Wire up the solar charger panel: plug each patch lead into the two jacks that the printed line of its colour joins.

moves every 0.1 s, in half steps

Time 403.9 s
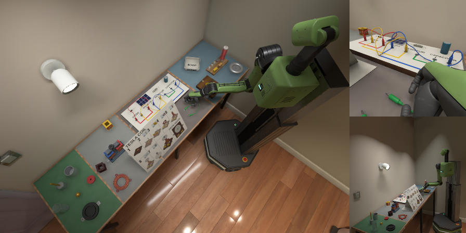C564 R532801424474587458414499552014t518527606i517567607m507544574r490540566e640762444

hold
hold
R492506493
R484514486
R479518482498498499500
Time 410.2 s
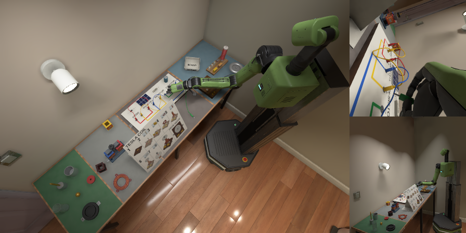C564 R492783445444572541421468447000t519535606i519556608m507545562r490543556e610759449

R467512522538488501500
R469520517537486498500
R473526512535486497500
R475532506534488495500
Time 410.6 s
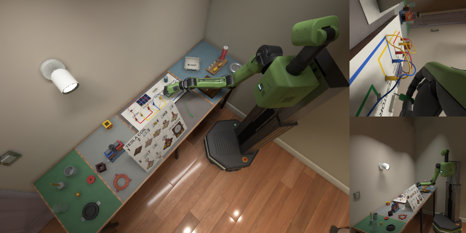C564 R485787449440560552427485434000t519535606i519556608m507545562r490543556e604758448

R480532502528488493500
R486528497523490493500
R492520497514492496500t500510496i501490495
R497508497507496498500
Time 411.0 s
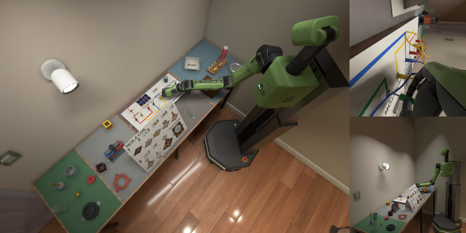C564 R482792449438553558432499427000t519535606i519556608m507545562r490543556e600757445

hold
hold
R500500500
R500502500
R499506502
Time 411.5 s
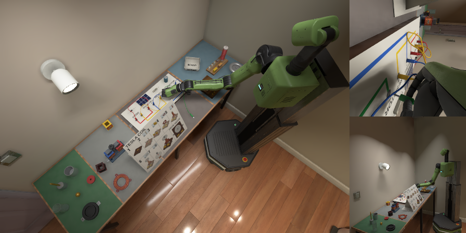C564 R482793449438553558432500427000t518535606i518556609m507545562r490543556e599757445

R499510504
R497510503
R497508503
hold
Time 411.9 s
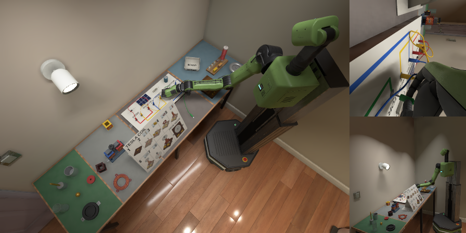C564 R481794450438553558432500427000t518535606i518556609m507545562r490543556e599757445

R500500500
hold
hold
R503502499
R505504498
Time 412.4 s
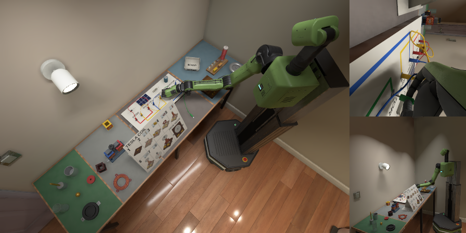C564 R482795450438553558432500427000t518535606i518556609m507545562r490543556e599757445

R503504497
R501504498
R501504498
hold
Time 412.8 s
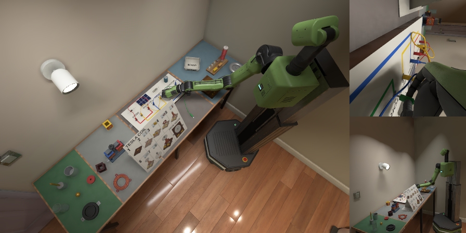C564 R482796449438553558432500427000t518535606i518556609m507545562r490543556e599757445

R503502497
R502502494
hold
R501500498
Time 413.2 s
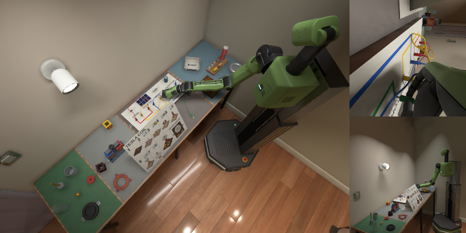C564 R482796449438553557432500426000t517535606i518556609m507545562r490543556e599757444

hold
hold
R500504500
R502508501
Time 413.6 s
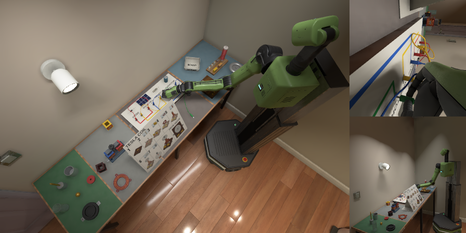C564 R482796449438553557432500426000t517535606i518556609m507545562r490543556e599757444

R502512501t502511494i503488493
R502514501t502513493i503486491
R502516501t503515492i504485490
R501516503t503517490i504483488
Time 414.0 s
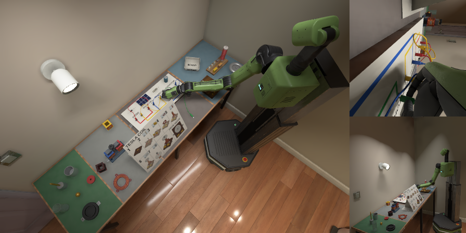C564 R482797449437553557432499426000t516536606i518556609m507545562r490543556e599757444

R504514501t504519489i505481487
Rt504521487i505480485
hold
hold
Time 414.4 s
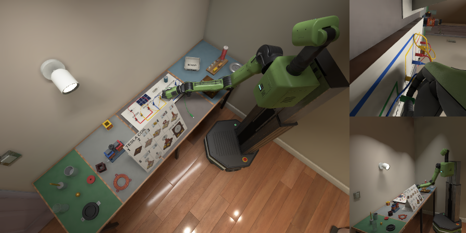C564 R482797449437552557432499426000t516536606i518556609m507545562r490543556e599757444

R503516503
R505520504
hold
hold
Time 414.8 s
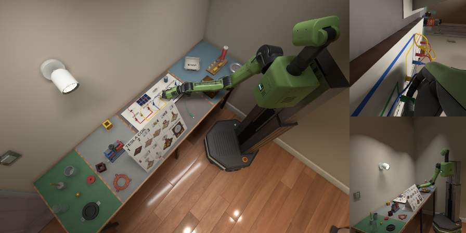C564 R482798449437552557432499426000t515536606i518556609m507545562r490543556e599757444

hold
R504510501t504518489i504481487m500500501r500500501
R502504501t503509495i502491493m500499505r500498504
R500504500t502499500i500503498m500499506r500499505
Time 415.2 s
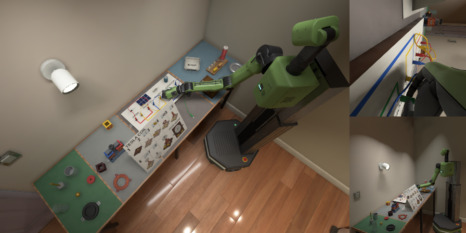C564 R482798449437553557432500426000t516536606i518556608m507544566r490542558e599757444

R500502500t502494502i499507499m500499507r500497507
R500494500t502493503i499508500m500500504r500498507
R497484501t501495500
R497478501t500499499i500501500m499500504
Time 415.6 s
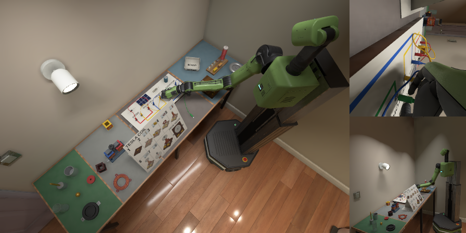C564 R482796449438553557432500426010t518530607i518564608m507544571r490540566e599757444

R497480501
R497486501m500500502
Rm500500501
hold
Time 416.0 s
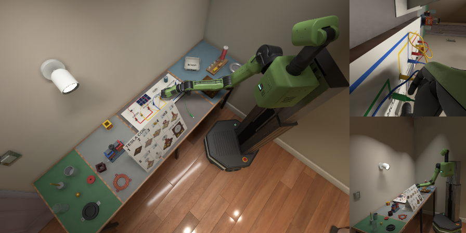C564 R482794449438553558432500427008t518530607i518564608m506543574r490540566e599757445

hold
Rt500505500i500495500
hold
Ri501495500
Ri501495500
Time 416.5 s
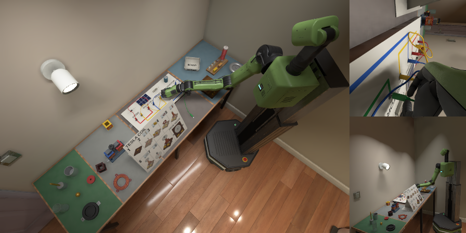C564 R482794449438553558432500427002t518534607i518559608m506543574r490540566e599757445

Rt500501500i501495500
Rt500502500i500495500
Rt500503500i500499500
Rt500502498i500496498
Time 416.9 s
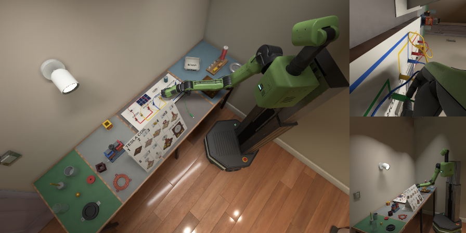C564 R482794449438553558432500427000t517536607i519556609m506543574r490540566e599757445

Rt501510494i502488493m500500498r500501498
Rt502518488i504482487m500500497r500500497
Rt503521486i504479484m500500497r500500497
Rm500500497r500500497
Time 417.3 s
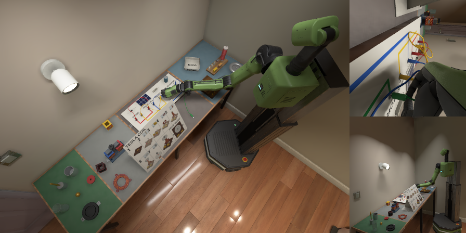C564 R482794449438553558432500427000t517538605i519552607m506543571r490540563e599757445

Ri504481486m500500497r500500497
Rt503519488m500500497r500500497
Rm500500497r500500497
R503504499m500500497r500501497
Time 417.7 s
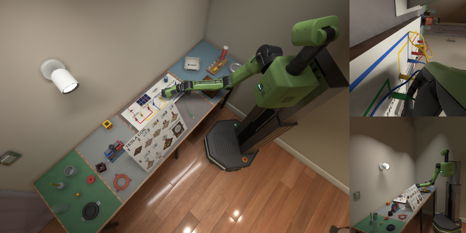C564 R481794449438553558432500427000t517539605i519552607m506544567r490540559e599757445

R503506499
R504510501m500500497r500501498
R504514501
R505518504
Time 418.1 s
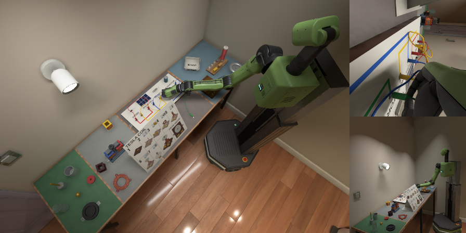C564 R481794449437552558432499427000t517539605i519552607m506544564r490542557e599757445

R505520504m500501499r500501499
R505524504
R506528506
R506530506
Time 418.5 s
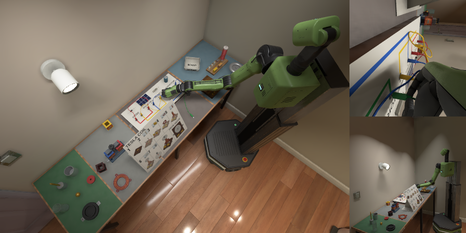C564 R481794449437552557432498427000t516539605i519552607m506545563r490543556e599757445

hold
hold
R506532506
R507534509
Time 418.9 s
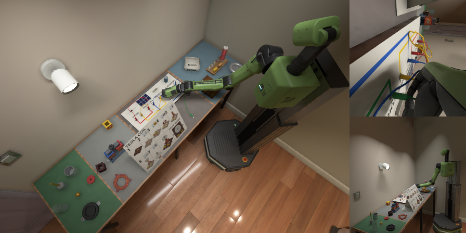C564 R481794449436552557432498427000t516539604i519552607m506545563r490543556e598757445

R507538511
R509540512
R509538512
hold
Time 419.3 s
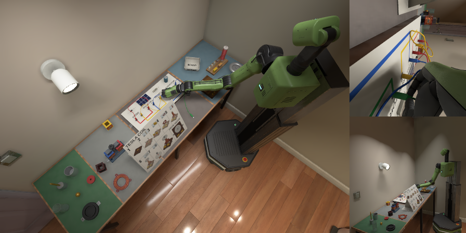C564 R481795450436552557432498427000t516539604i519552607m506545563r490543556e598757445

hold
R507536509
hold
R510536508
R508534507
R506518506
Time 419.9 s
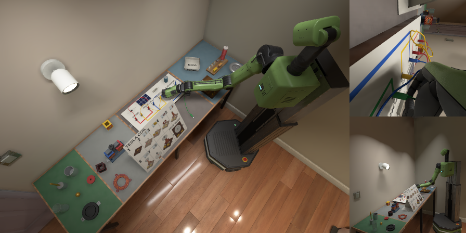C564 R481795450436552557432498427000t516539604i519552606m506545563r490543556e598757445

R505502504
R503498503501500496500
R503498503
R503498503
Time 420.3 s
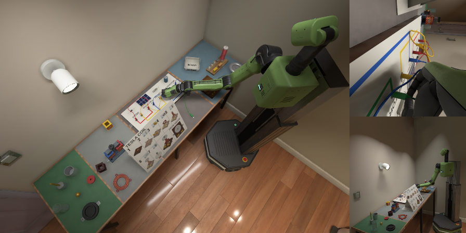C564 R481795450438553558432499427000t517539605i519552607m506545563r490543556e599757445

hold
R501498503
R502498501
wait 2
Rt503515491i504484489
R500498500t501505497i501496495m500500502r500499504
Rt500492501i499510500m500499508r500498508
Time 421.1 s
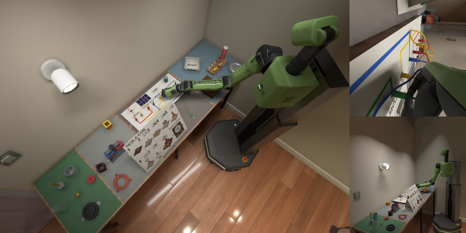C564 R481795450438553558432500427000t517539605i519553607m506544564r490542557e599757445

R501498498t500489502i498514501m500499510r500499507
R506494494t500487503i498514501r500499506
R513492488t500492502i499507501m500500503
R519484481498498499500t500497500i500502500m500500502
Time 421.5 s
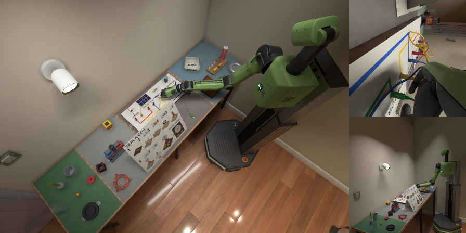C564 R483794449438553558432500427014t517527607i517568608m506543573r490540566e600757445

R525474477498498499500t500500499i500499500
R525460477
R522450478501498498500
R519450481
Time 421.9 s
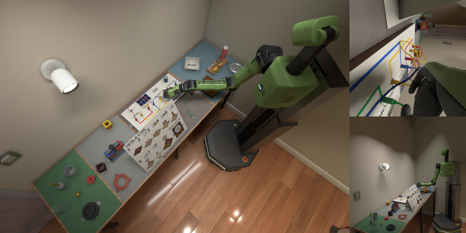C564 R487786445437554556433500426013t518527606i517567608m506543574r490540566e605759444

R515460486500498500500
R509478493
hold
hold
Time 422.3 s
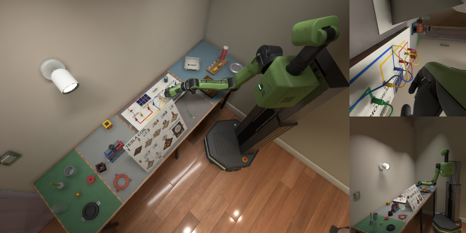C564 R490781442437554556434500425013t518527606i517567608m506543574r490540566e607760444

hold
hold
R513496488498498499500
R529494472
R548492460494496498500
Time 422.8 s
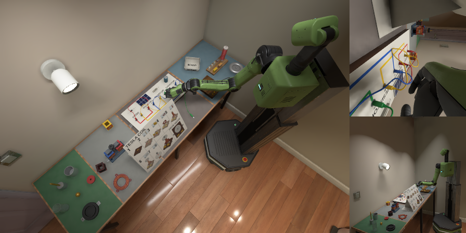C564 R492780440436555554435499424013t518527606i517567608m506543574r490540566e609760443

R557488458492496497500
R562494473485504495500
R560502493475512493500
R551510511469518491500
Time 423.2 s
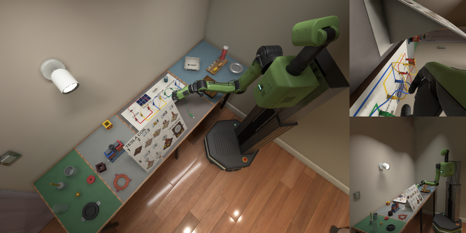C564 R505779434440562549433493426013t518527606i517567608m506543574r490540566e619762441

R544512520470522489500
R541512523470522489500
R541512523472522490500
R541512523472524490500
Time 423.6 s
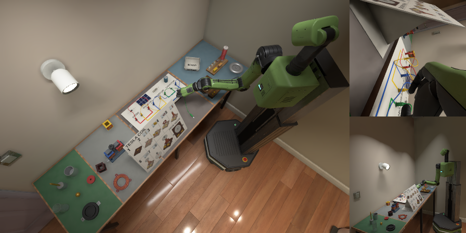C564 R514782438452576543421484440013t518527606i517567608m506543574r490540566e625762447

R541510523472524490500
R541510523472524490500
R541510523474526491500
R543510521474526489500
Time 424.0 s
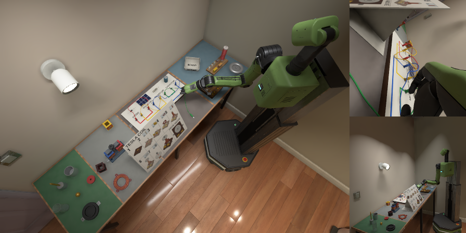C564 R523785442464587534411479459013t518527606i517567608m506543574r490540566e631760454

R544510520474526489500
R542510519474528489500
R541512521476528490500
R541512521476528490500
